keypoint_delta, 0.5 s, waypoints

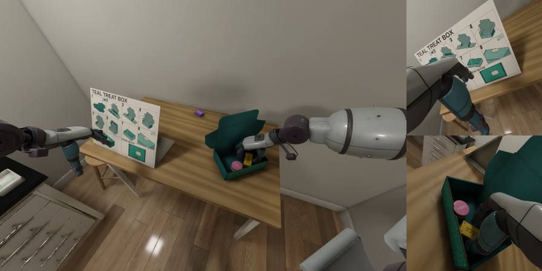R 221 555 384, 3 100 4, -93 1 37, 45, tips 22 25 154, 30 91 155, 5 90 155. L -422 429 308, -1 100 -1, -19 -1 -98, 119, tips 21 14 152, 29 -128 154, 6 -131 154. Base. Head -24 46. Camera 586, 0 72 69, 100 0 0

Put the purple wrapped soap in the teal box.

R500414500t500499500i500501500m500502500 L500500500t500500500i500498500m500500500 B500500500
